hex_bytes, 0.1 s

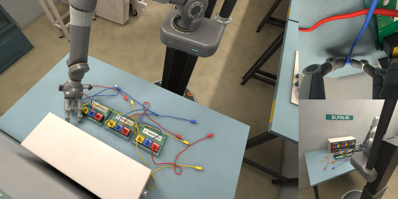R -447 821 411, -43 83 -35, 48 -12 -87, 12, tips 0 -20 157, 30 115 164, 0 16 160, -30 114 165. Base. Camera 839, 1 87 49, 100 -1 0

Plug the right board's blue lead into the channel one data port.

7F38007EA800800800FFF80080080080080080080080D8008007EA81B800800800
